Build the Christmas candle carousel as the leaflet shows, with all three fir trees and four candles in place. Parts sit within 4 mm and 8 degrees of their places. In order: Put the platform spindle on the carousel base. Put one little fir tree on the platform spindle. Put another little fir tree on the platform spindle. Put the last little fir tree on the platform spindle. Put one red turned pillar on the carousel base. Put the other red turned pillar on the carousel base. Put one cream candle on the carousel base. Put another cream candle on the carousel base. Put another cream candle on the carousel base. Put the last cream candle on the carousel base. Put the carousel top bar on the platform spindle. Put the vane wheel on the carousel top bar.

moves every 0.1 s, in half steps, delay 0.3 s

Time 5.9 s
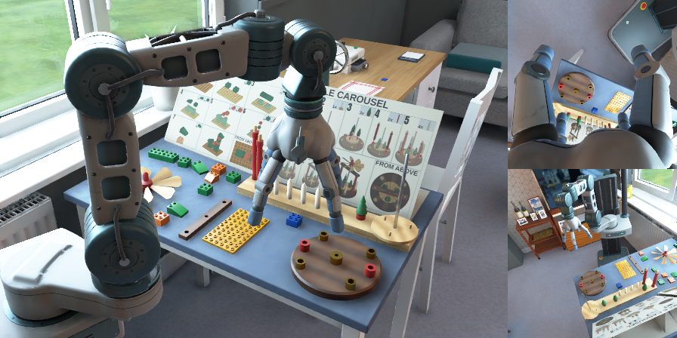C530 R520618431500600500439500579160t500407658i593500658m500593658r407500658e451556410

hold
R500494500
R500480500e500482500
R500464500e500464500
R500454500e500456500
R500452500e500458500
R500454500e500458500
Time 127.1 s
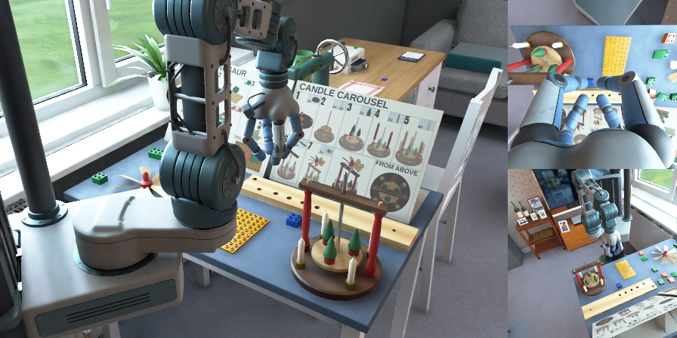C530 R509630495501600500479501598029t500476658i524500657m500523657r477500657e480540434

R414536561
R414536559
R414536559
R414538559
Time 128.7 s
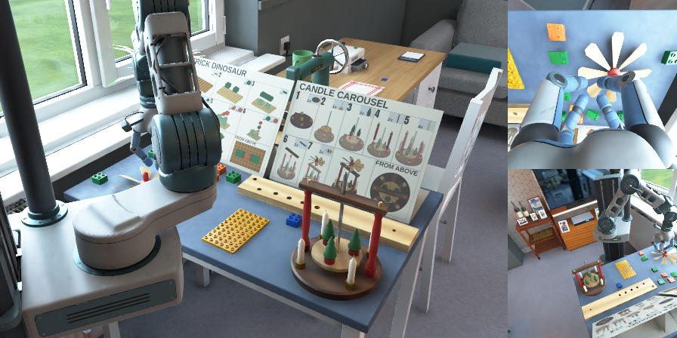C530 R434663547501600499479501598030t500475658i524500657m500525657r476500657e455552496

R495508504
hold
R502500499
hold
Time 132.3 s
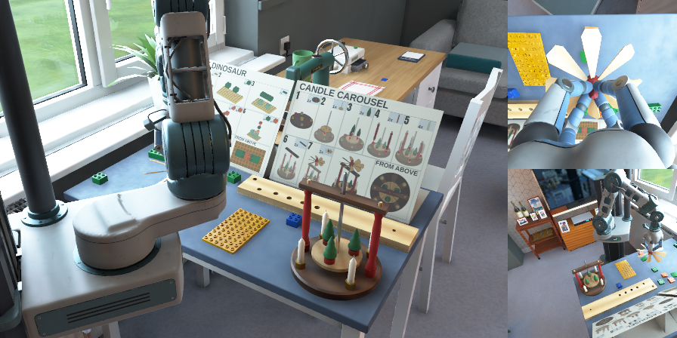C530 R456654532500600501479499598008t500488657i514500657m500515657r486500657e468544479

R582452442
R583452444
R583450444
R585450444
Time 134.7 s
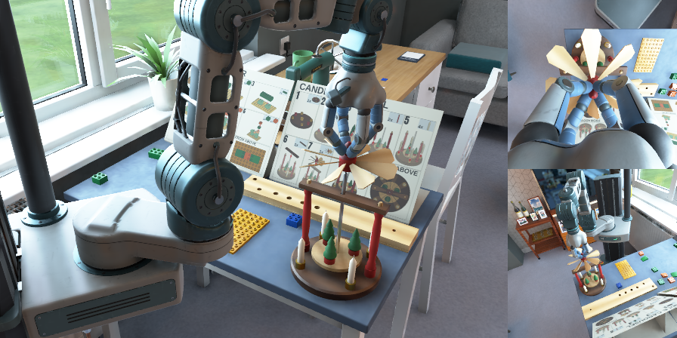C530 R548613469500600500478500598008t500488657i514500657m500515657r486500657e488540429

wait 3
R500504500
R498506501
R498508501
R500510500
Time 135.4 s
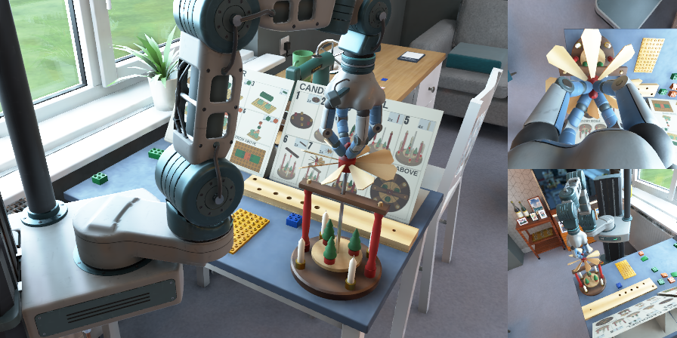C530 R548613469500600500478500598008t500488657i514500657m500515657r486500657e488540429

R499510498t500525483i462501469r537501471
R499510498
R500510500
R501510502
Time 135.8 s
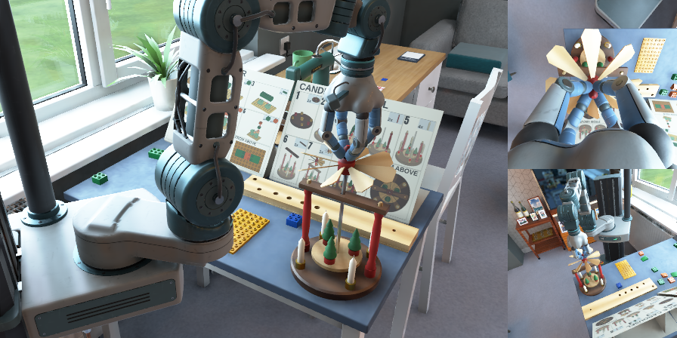C530 R548615469500600500478500598008t500488657i514500657m500515657r486500657e488540429

R500510500
R500510500
R500510500
R500510500i462501469m500460468r537501471
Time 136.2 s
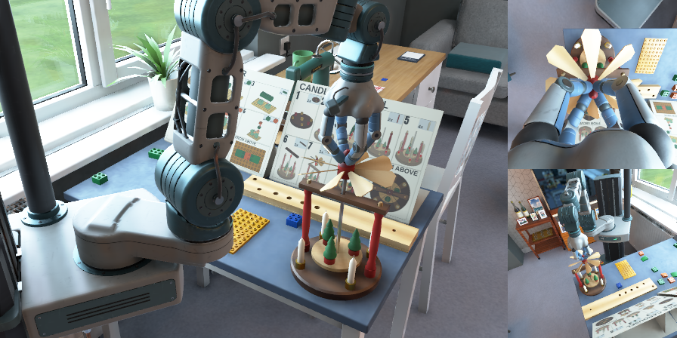C530 R548617469500600500478500598008t500488657i514500657m500515657r486500657e488540430

R500508500i462501469r537501471
R500504500t500519488i470501479m500468478r529501480
Rt500507496i489500494m500488494r511500494
Rt500499500i501500500m500501500r499500500
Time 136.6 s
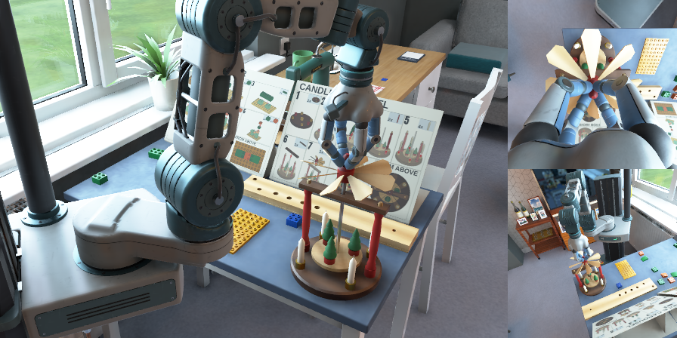C530 R548619469500600500478500598008t500488657i514500657m500515657r486500657e489540430

Rt500497500i503500500m500503500r497500500
Rt500496500i505500500m500505500r495500500
Rt500493500i506500500m500506500r494500500
Ri504500500m500504500
Rm500501500
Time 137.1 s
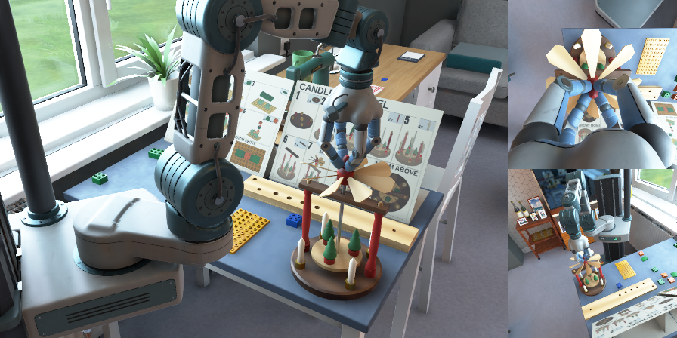C530 R548620469500600500478500598013t500485657i517500658m500518658r484500657e489540430

Rt500499500r499500500
hold
hold
R500474500t500488500i512500500m500512500r488500500
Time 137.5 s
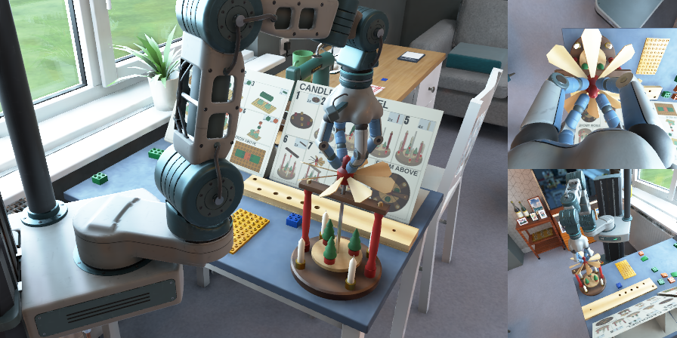C530 R548620469500600500478500598024t500478657i522500657m500522657r478500657e489540430

R497448499t500482500i518500500m500518500r482500500
R493428492
R488418481
R481424466e478498471
R473436454e473498467
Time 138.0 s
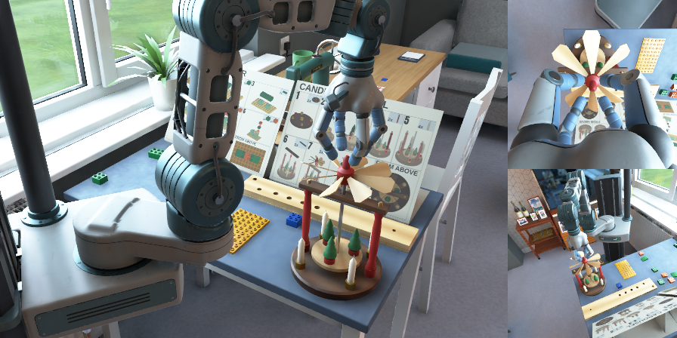C530 R547613469501600500478500598049t500465658i534500658m500534658r466500657e488540429

R470456453e470498472
R476474464e471500482
R488490481e483500493
R496500493
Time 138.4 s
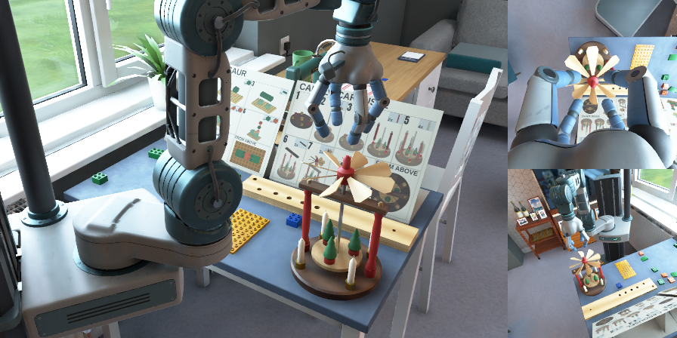C530 R543597461501600500479500598060t500460657i540500657m500540658r461500657e482540424

hold
hold
hold
hold
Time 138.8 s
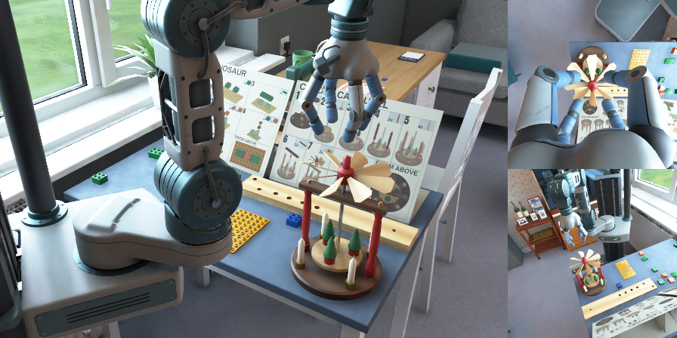C530 R540595457500600500478500598060t500460657i540500657m500540658r461500657e478539421

hold
hold
hold
hold
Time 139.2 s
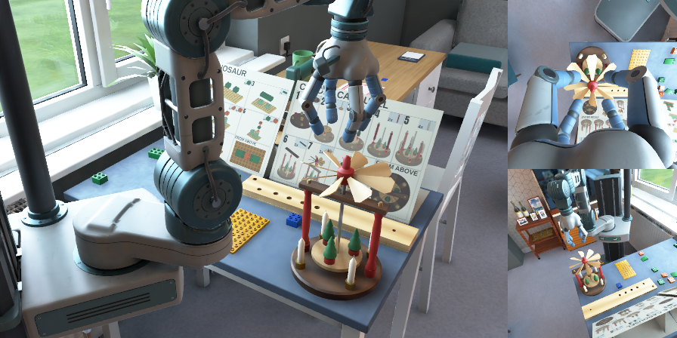C530 R540595457500600500478500598060t500460657i540500657m500540658r461500657e478539421

hold
hold
hold
hold
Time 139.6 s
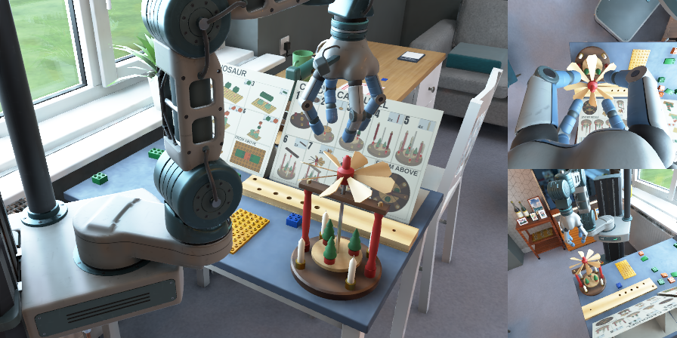C530 R540595457500600500478500598060t500460657i540500657m500540658r461500657e478539421

done
